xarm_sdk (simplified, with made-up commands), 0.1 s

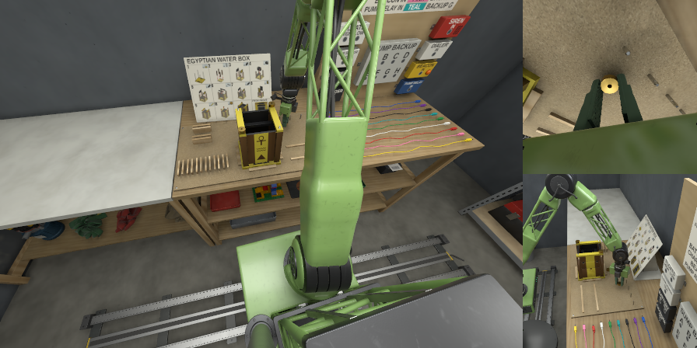R 711 -131 12, 0 0 -100, 81 -58 0, 25. Camera 12 176 599, 57 -15 -81, -25 -97 0
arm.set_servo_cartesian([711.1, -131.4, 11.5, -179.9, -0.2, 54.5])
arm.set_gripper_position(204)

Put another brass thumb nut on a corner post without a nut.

arm.set_servo_cartesian([710.6, -129.2, 47.8, -179.9, -0.2, 55.5])
arm.set_gripper_position(115)
